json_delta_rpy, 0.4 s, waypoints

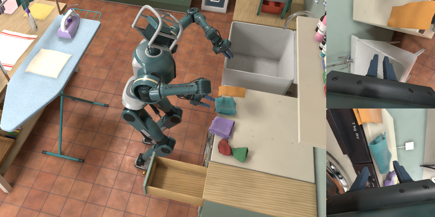R 406 -42 883, 95 2 -32, 32 1 95, 62. L 475 252 1030, 70 -3 -72, -72 2 -70, 14. Base. Camera 399 -1351 2458, -14 60 -79, 97 23 0

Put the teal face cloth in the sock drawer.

{"right": {"position": {"x": 12.9, "y": 2.5, "z": 5.6}, "rotation": {"roll": 0.1, "pitch": 11.2, "yaw": 3.2}}, "left": {"position": {"x": 0.0, "y": -0.1, "z": -0.1}}, "base": {"forward": 0.1, "left": 0.0, "turn_left": 0.0}}
